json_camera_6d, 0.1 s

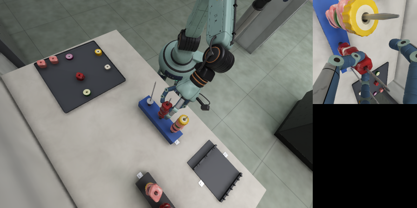R 55 18 593, -56 64 52, -81 -28 -52, 57, tips 0 -9 146, 50 29 147, -37 23 147. Base. Camera 743, 16 -41 -90
{"arm": {"position": [0.055, 0.018, 0.593], "rotation": [0.189, 0.717, -0.671, -0.805, -0.278, -0.524], "gripper": 0.057, "thumb": [0.000, -0.009, 0.146], "index": [0.050, 0.029, 0.147], "middle": [-0.037, 0.023, 0.147]}, "base": [0.000, 0.000, 0.000]}

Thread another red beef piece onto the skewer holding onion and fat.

{"arm": {"position": [0.055, 0.018, 0.593], "rotation": [0.190, 0.717, -0.671, -0.805, -0.277, -0.524], "gripper": 0.068, "thumb": [0.000, -0.016, 0.147], "index": [0.050, 0.029, 0.147], "middle": [-0.047, 0.029, 0.147]}, "base": [0.000, 0.000, 0.000]}
